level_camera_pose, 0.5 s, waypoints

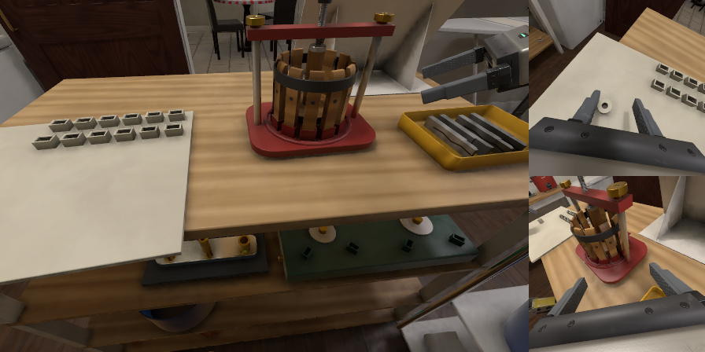R 289 151 391, -75 53 39, 46 0 89, 110. L -511 190 235, -30 71 63, 90 0 43, 58. Base. Head 5 44. Camera 283, 0 70 72, 100 0 0
R572538348425553539546500589110 L372547309470571563590500543058 B500500500 E500500

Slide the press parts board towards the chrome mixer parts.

L369551307468571563589500546058 E501500
